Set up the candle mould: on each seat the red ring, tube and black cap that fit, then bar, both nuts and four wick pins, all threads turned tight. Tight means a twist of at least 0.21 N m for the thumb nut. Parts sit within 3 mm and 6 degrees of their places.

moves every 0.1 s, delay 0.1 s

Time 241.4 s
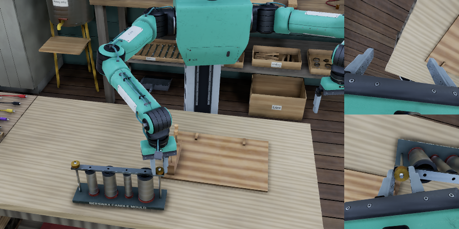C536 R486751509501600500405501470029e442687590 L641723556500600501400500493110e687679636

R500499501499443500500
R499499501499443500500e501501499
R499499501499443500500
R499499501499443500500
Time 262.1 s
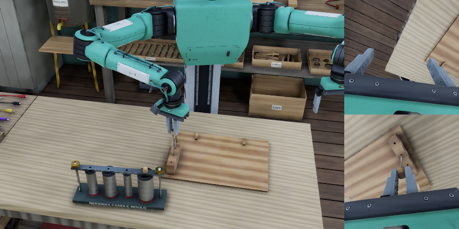C536 R498743555501600500415501552015e420678604 L641722556500600501400500493110e687679635

R480465481
R470469470
R465472465e499490503
R464475464499499501500e502489501
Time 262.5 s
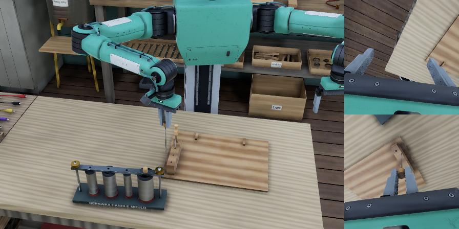C536 R489729546502600501415501552015e418674606 L641722556500600501400500493110e687679635

R464476463
R464478463
R464479463
R464481463
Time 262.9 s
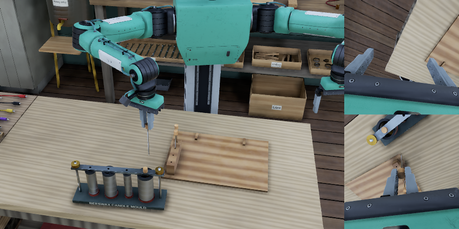C536 R474720530501600500414501551015e419670606 L641723556500600501400500493110e687679635

R466482465
R469487469
R474493474
R482501482e513499491
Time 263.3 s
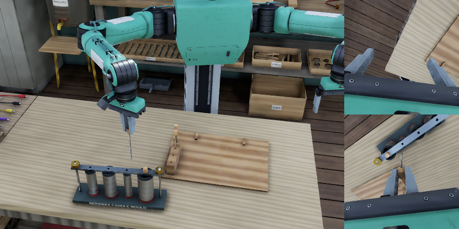C536 R461713515501600500414501551015e425669602 L641722556500600501400500493110e687679635

R492508492
R498509499
hold
hold
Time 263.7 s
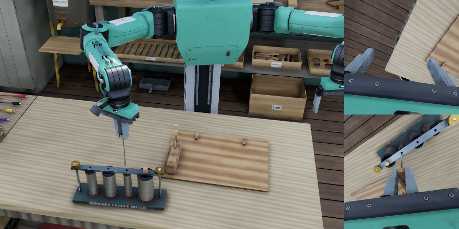C536 R457715512501600500414501551015e428670600 L641722556500600501400500493110e687679636

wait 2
R501504502
R502508503501500501500
R502510503
R502509502501500500500
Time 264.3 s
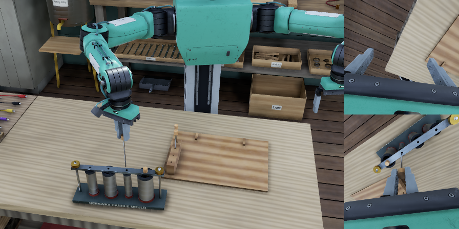C536 R458717512500600500414500551015e427671600 L641722556500600501400500493110e687679636

R501509501
R500508501
R500507501
R500507501
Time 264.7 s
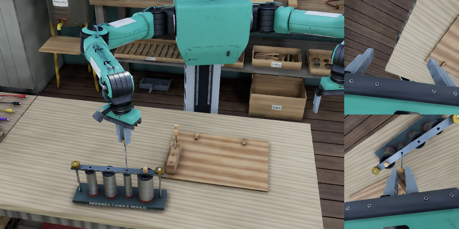C536 R458721512500600501414499551015e427672600 L641722556500600501400500493110e687679635

R500507501
R499507501
R499505501
hold
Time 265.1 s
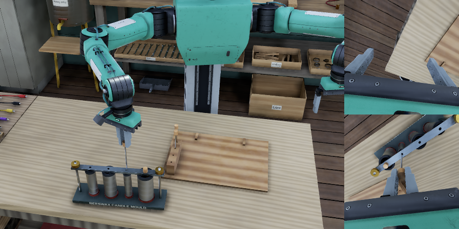C536 R458724512500600501414500551015e427674600 L641722556500600501400500493110e687679635

hold
hold
R500507501
R500515501
R500526501e499509499
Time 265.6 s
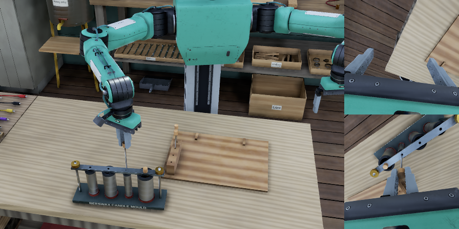C536 R458725512500600501414499551015e427674599 L641722556500600501400500493110e687679635

R499533501e498511500
R499538501
R500536501
R500529501
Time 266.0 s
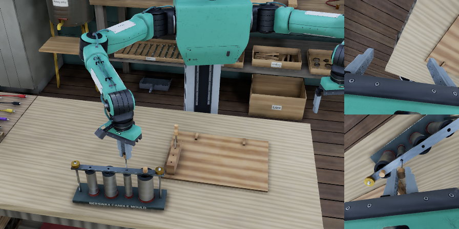C536 R458738512500600501414499551015e426679599 L641722556500600501400500493110e687679635

R500521501
R500514501
R500511500
R500509500
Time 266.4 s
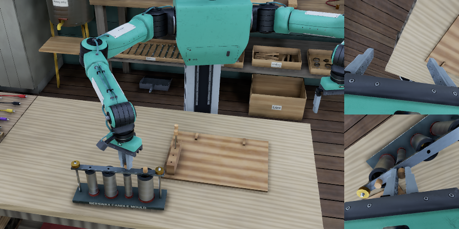C536 R458748513500600501414499551015e426684599 L641722556500600501400500493110e687679635

R500507501
R500504501
hold
hold
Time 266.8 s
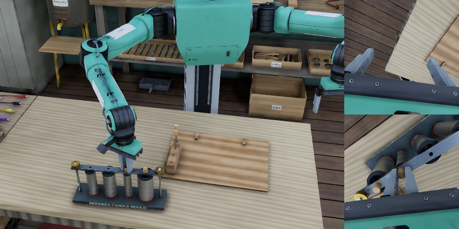C536 R458751512500600501414500551015e426686599 L641722556500600501400500493110e687679635

R500501501500500500517
hold
hold
hold
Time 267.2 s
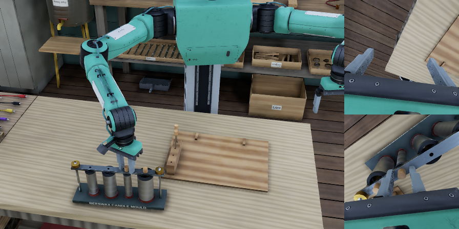C536 R458752512500600501414500551032e426686599 L641723555500600501400500493110e687679635

R500498501
R500496501
R500492501
R500488501
R506486508500499500500e498490502
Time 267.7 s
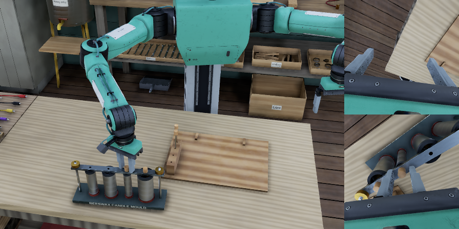C536 R458750512500600501414500551032e426685599 L641723555500600501400500493110e687679635

R516486521
R525488533500498500500
R530490539500497500500
R533493542500497500500
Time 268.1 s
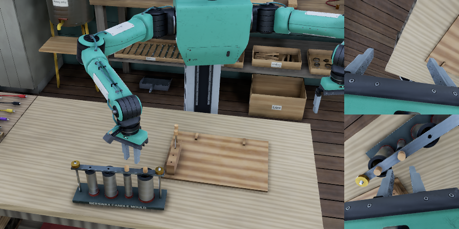C536 R464745520500600501413500550032e422681602 L641723556500600501400500493110e687679635

R534495543500497499500e489494509
R534497544500497499500e491494508
R534497544500497499500e495494505
R534499544
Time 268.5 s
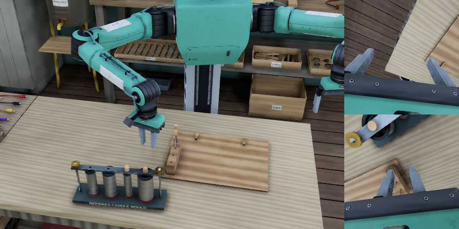C536 R478742537500600500411500546032e416679606 L641722556500600501400500493110e687679635

R535500543500498499500
R533501541500497500500
R529502537501497500500
R524504531501498499500
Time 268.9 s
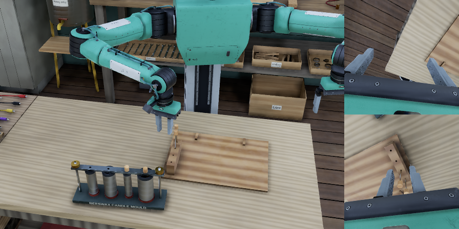C536 R492742554500600499410501543032e416678607 L641722556500600501400500493110e687679635

R519506524500498499500
R512507516e504499497
R505507508
R501505502
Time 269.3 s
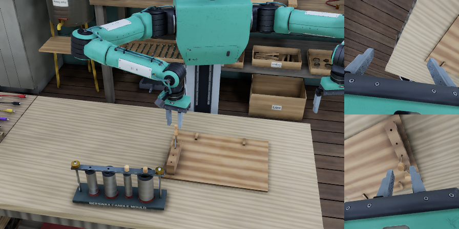C536 R500744564501600499408501540032e417678606 L641722556500600501400500493110e687679635

R500503501
R500501501
hold
hold
R500504501
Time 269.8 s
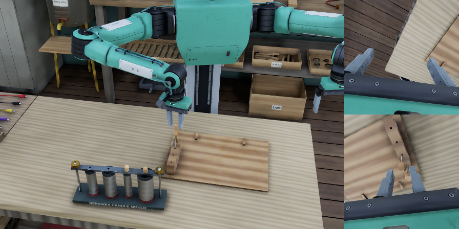C536 R500745565501600499408501540032e417678606 L641722556500600501400500493110e687679635

R500509501501500501500
R500515501
R500517501
R500515501
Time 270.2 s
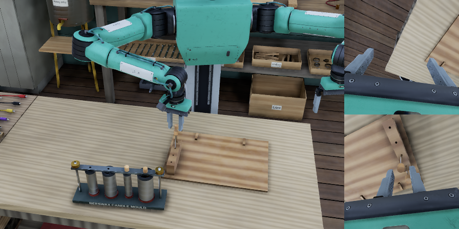C536 R501749565500600501408500540032e418679605 L641722556500600501400500493110e687679635

R500510501
R500505501
hold
hold
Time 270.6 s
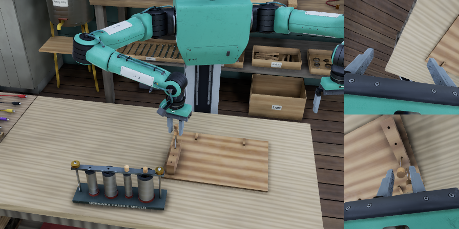C536 R501753565500600501408500540032e418682604 L641722556500600501400500493110e687679635

hold
R500500501500499500468
hold
hold
hold
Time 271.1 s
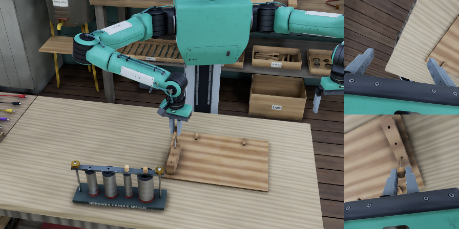C536 R501753565500600501408500539015e418682604 L641723556500600501400500493110e687679635

R499497501
R499493501
R500486501
R500479501
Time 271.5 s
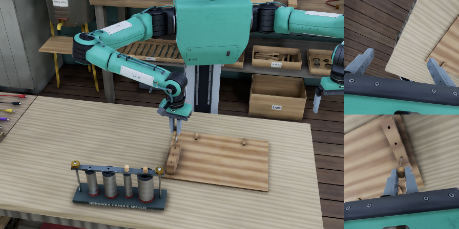C536 R501752565500600501408500540015e418681605 L641723556500600501400500493110e687679635

R500472501e501484502
R500465501
R492463494
R478468483
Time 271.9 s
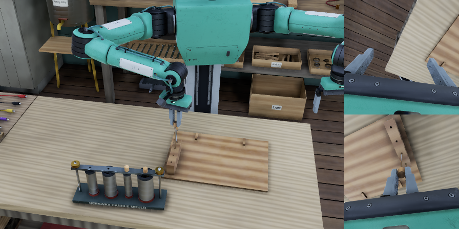C536 R501741565500600500408500539015e418676606 L641723556500600501400500493110e687679635

R467474473
R462479469
R462481469
R462482469500500500500e495494506
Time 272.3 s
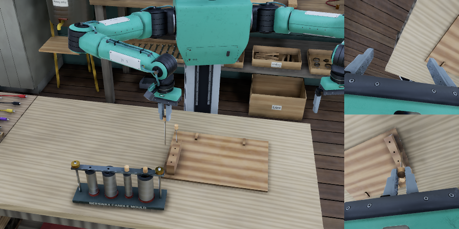C536 R489729555501600501408500539015e414673609 L641722556500600501400500493110e687679635

R462482468
R461483468
R461484468
R461485467500500500500
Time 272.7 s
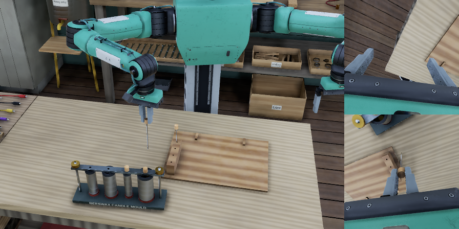C536 R473722541501600502408500539015e413672611 L641722556500600501400500493110e687679635

R461485467
R461486468e511495491
R462487469e513494490
R465489471500500501500e516496488
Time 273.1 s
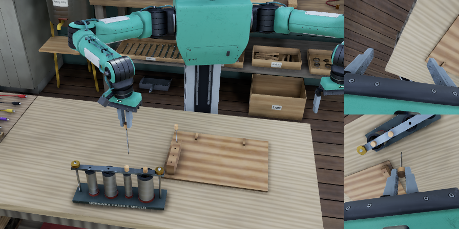C536 R457716527502600502408501539015e415671609 L641723556500600501400500493110e687679635

R470493474e517498488
R476498479
R483503486
R492508494
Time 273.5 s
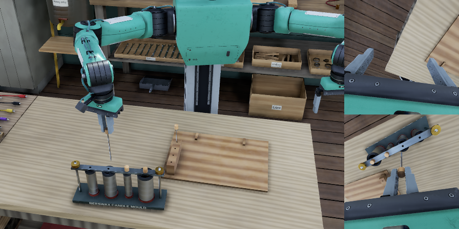C536 R444713516501600503408500539015e421670604 L641723555500600501400500493110e687679635

R499509500
hold
hold
hold
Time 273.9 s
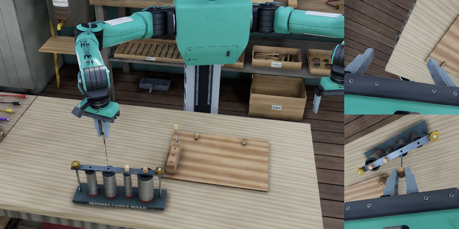C536 R442716514501600502408500539015e422671603 L641722556500600501400500493110e687679635

hold
R500503501
R501507501
R501509502
R501508502
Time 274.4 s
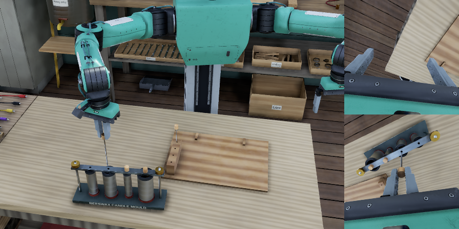C536 R442717514501600502408500539015e422672603 L641722556500600501400500493110e687679635

R500507502
R500507501
R500507501
R500508501
